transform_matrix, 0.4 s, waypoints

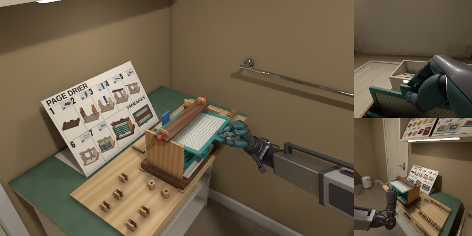R 665 -96 178, 58 81 10, -13 -3 99, 1, tips 14 39 122, 22 56 121, 5 53 123, -8 29 64, -17 31 56. Base. Camera 351 481 695, 54 -61 -57, -74 -67 2
matrix: -0.807 -0.135 0.575 0.665 0.584 -0.028 0.812 -0.096 -0.093 0.991 0.101 0.178; gripper: 0.001; thumb: 0.014 0.039 0.122; index: 0.022 0.056 0.121; middle: 0.005 0.053 0.123; ring: -0.008 0.029 0.064; little: -0.017 0.031 0.056
base: 0.000 0.000 0.000

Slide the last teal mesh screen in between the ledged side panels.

matrix: -0.804 -0.134 0.579 0.689 0.588 -0.028 0.809 -0.093 -0.092 0.991 0.102 0.168; gripper: 0.000; thumb: 0.014 0.038 0.122; index: 0.022 0.057 0.121; middle: 0.004 0.054 0.123; ring: -0.008 0.029 0.065; little: -0.017 0.031 0.057
